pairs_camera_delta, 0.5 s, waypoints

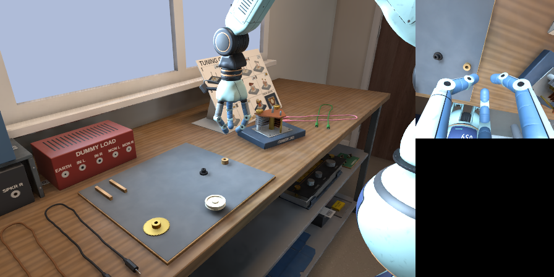R 73 -34 878, 4 91 41, 84 -25 48, 25, tips 0 -21 147, 18 10 146, -18 10 146. Base. Camera 1234, -3 -91 -40

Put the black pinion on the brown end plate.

position x=-84 y=+86 z=-70 rotation rx=-0.9 ry=-14.7 rz=-6.3 grip=+1 thumb thumb_x=+0 thumb_y=+0 thumb_z=+0 index index_x=+0 index_y=+0 index_z=+0 middle middle_x=+0 middle_y=+0 middle_z=+0 | base forward=+0 left=+0 turn_left=+0.0
